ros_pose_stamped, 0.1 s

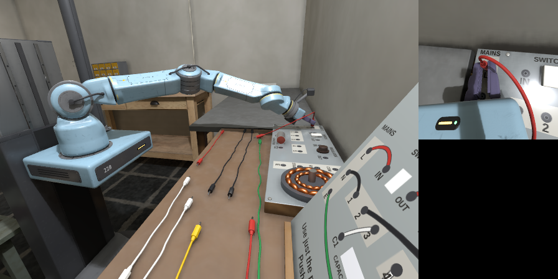R 818 368 57, 81 26 -53, 30 -95 -1, 11. Base. Camera 693 -494 304, -31 88 -35, 95 31 -7
pose: {position: {x: 0.8182, y: 0.3684, z: 0.0569}, orientation: {x: -0.866, y: -0.129, z: -0.477, w: 0.077}}
gripper: {position: 0.0108}
base: {forward: 0.0000, left: 0.0000, turn_left: 0.000}

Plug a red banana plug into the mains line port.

pose: {position: {x: 0.8182, y: 0.3684, z: 0.0449}, orientation: {x: -0.867, y: -0.129, z: -0.474, w: 0.076}}
gripper: {position: 0.0005}
base: {forward: 0.0000, left: -0.0001, turn_left: 0.000}
